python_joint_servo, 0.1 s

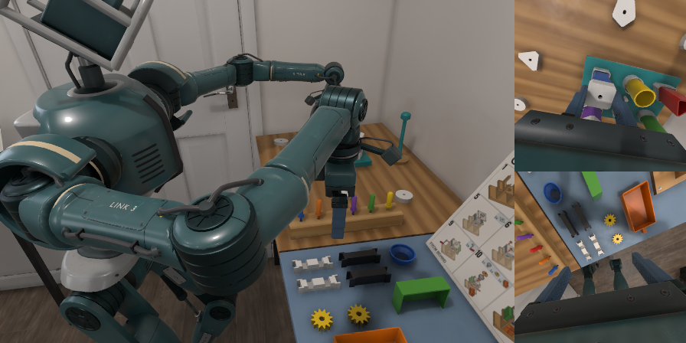R joints 96 23 -85 87 -85 98 -115, 484 -68 251, 0 0 -100, 0 -100 0, 110. L joints 84 62 -88 62 -91 86 13, 511 515 134, 0 0 -100, -23 97 1, 44. Torso joints 409. Base. Camera 430 -574 660, -15 83 -53, 99 13 -7
right.servo_j([1.679, 0.395, -1.484, 1.527, -1.476, 1.703, -1.999])
right.gripper.move(0.110)
left.servo_j([1.459, 1.082, -1.533, 1.081, -1.593, 1.495, 0.233])
left.gripper.move(0.044)
torso.move(0.409)
base.move(0.000, 0.000, 0.000)

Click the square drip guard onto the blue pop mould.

left.servo_j([1.444, 1.079, -1.535, 1.076, -1.592, 1.479, 0.231])
left.gripper.move(0.034)
